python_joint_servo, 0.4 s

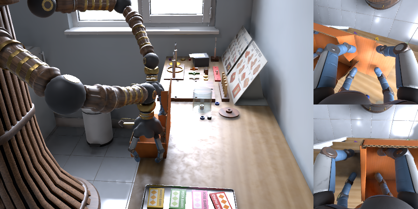R joints 35 74 -113 99 69 -71 24, 619 -110 22, 0 -2 -100, 69 73 -1, 99, tips 0 -59 179, 60 -1 179, -1 60 179, -59 0 179. L joints 50 87 -127 106 87 -37 20, 601 188 40, 5 -35 -93, -83 50 -23, 91, tips 0 55 179, 54 1 178, 0 -56 179, -55 0 179. Torso joints 379. Base. Camera 798 -1160 799, -11 88 -45, 99 11 -3
right.servo_j([0.610, 1.295, -1.980, 1.723, 1.205, -1.244, 0.425])
right.gripper.move(0.099)
right.move_thumb(0.000, -0.059, 0.179)
right.move_index(0.060, -0.001, 0.179)
right.move_middle(-0.001, 0.060, 0.179)
right.move_ring(-0.059, 0.000, 0.179)
left.servo_j([0.880, 1.516, -2.217, 1.852, 1.513, -0.640, 0.350])
left.gripper.move(0.091)
left.move_thumb(0.000, 0.055, 0.179)
left.move_index(0.054, 0.001, 0.178)
left.move_middle(0.000, -0.056, 0.179)
left.move_ring(-0.055, 0.000, 0.179)
torso.move(0.379)
base.move(0.000, 0.000, 0.000)

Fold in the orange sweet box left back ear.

right.servo_j([0.588, 1.289, -1.993, 1.702, 1.198, -1.255, 0.432])
right.gripper.move(0.102)
right.move_thumb(0.000, -0.058, 0.179)
right.move_index(0.058, 0.004, 0.180)
right.move_middle(0.005, 0.062, 0.181)
right.move_ring(-0.059, -0.001, 0.179)
left.servo_j([0.836, 1.492, -2.202, 1.838, 1.494, -0.609, 0.217])
left.gripper.move(0.092)
left.move_thumb(0.000, 0.056, 0.179)
left.move_index(0.056, -0.002, 0.179)
left.move_middle(0.000, -0.055, 0.179)
torso.move(0.380)
